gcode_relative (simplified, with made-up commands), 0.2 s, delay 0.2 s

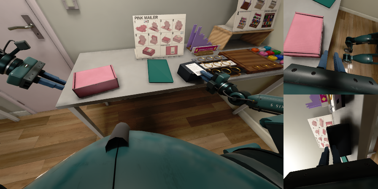R 486 -445 75, 98 18 -8, -8 -2 -100, 12. L 453 267 142, 4 -64 -77, -100 -7 1, 20. Base. Head -10 49. Camera 106 -14 417, 64 -12 -76, -18 -98 0

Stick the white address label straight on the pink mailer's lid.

T1 G91 G1 X0.2 Y0.1 Z0.5 A0.1 B-0.3 C0.0 S0.0
T2 G91 G1 X0.0 Y0.0 Z0.0 A0.0 B0.0 C0.0 S15.0
